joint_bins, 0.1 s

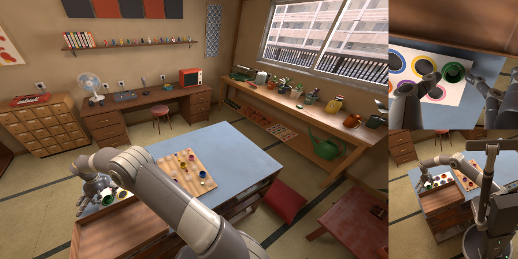R joints -43 59 8 64 -25 66 -77, 532 526 62, -1 3 -100, -35 94 3, 54, tips 0 -39 176, 30 124 157, 0 38 178, -30 124 157. Torso joints 791. Base. Camera 24 136 854, 77 -20 -61, -25 -97 0

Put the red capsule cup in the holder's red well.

131 119 129 139 129 126 127 91 128 128 128 128 128 128 128 128 128 128 128 128 128 128 128 128
